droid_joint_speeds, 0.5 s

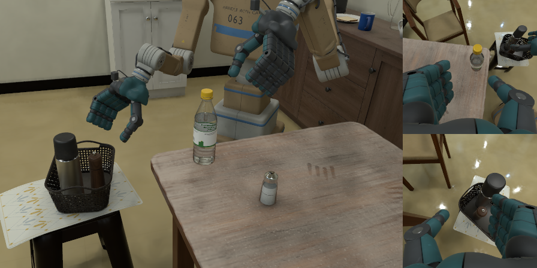R joints 37 1 84 -15 -79 112, 734 -213 757, 62 -19 -76, -24 -97 5, 101, tips 0 -65 180, 43 62 183, 14 62 183, -14 62 183, -43 62 183. L joints 53 32 100 45 -106 86, 682 218 1009, 55 -27 -79, -52 -85 -7, 89, tips 0 59 180, 43 -56 184, 14 -56 184, -14 -56 184, -43 -56 184. Torso joints 390. Camera 1611 524 1369, -79 -37 -49, -45 89 4

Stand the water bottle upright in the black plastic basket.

[0.29, 0.01, 0.07, 0.46, -0.34, -0.52, 0.35, 0.000, 0.000, 0.000, 0.000, 0.000, 0.000, 0.000, 0.000, 0.000, 0.000, 0.000, 0.000, 0.000, 0.000, 0.000, -0.29, 0.61, 0.47, 0.27, 0.08, 0.85, 0.43, 0.000, 0.000, 0.000, 0.000, 0.000, 0.000, 0.000, 0.000, 0.000, 0.000, 0.000, 0.000, 0.000, 0.000, 0.000, 0.000]
